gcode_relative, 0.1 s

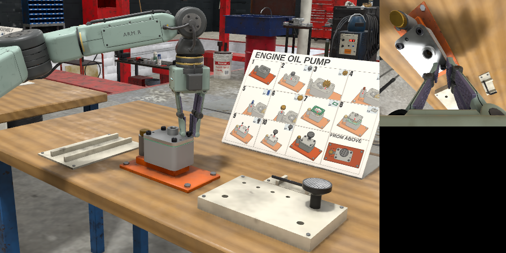R 761 222 119, 0 -1 -100, 99 -11 0, 16. Base. Camera 334 -716 420, 40 87 -28, 91 -41 1

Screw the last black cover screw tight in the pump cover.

G91 G1 X0.1 Y-0.7 Z0.4 A0.2 B-0.2 C12.7 S16.1
